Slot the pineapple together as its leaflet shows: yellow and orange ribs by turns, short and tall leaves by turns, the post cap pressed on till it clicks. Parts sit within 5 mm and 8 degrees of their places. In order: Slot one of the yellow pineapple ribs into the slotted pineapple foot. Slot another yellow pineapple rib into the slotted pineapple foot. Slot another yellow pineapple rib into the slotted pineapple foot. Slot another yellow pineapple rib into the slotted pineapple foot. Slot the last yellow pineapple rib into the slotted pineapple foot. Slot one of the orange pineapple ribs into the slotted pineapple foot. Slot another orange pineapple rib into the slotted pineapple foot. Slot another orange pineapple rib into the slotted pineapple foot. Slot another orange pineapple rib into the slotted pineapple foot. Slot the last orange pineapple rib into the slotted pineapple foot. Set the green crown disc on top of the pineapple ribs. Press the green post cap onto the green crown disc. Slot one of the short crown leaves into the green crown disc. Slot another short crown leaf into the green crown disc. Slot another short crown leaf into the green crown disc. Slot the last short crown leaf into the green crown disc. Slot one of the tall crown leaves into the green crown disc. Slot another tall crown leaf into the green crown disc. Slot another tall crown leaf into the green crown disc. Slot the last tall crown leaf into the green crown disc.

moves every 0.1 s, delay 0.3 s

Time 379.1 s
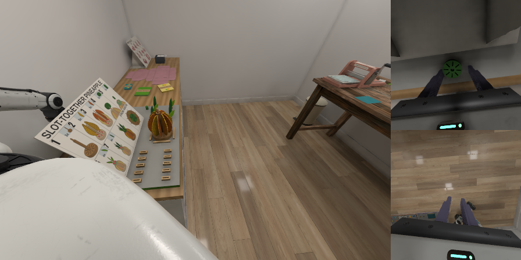C542 R647558258500600500486500401030e615512194 L361631358491600499509500400077e377526294 E538542

L503500505501500498500
L502500503500500499500
L501500501
hold
hold
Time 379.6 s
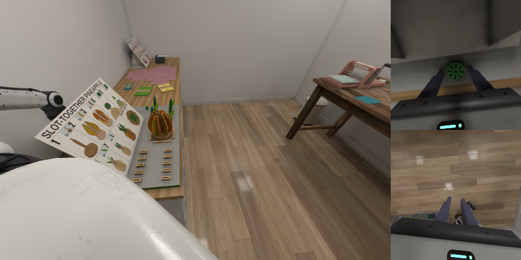C542 R647558258500600500486500401030e615512194 L363631361495600500509500400077e378528296 E538542

hold
L500500500500500500460
L500500500500500500460
L500500500500500500460
L500500500500500500460
L500500500500500500490
L500500500500500500490
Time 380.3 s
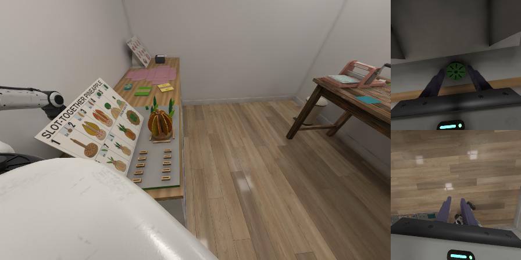C542 R647558258500600500486500401030e615512194 L363631360495600499509500400058e378528296 E538542

L500495500500500500490
L500487500
L500473500
L500457500
L500447499
L500442499
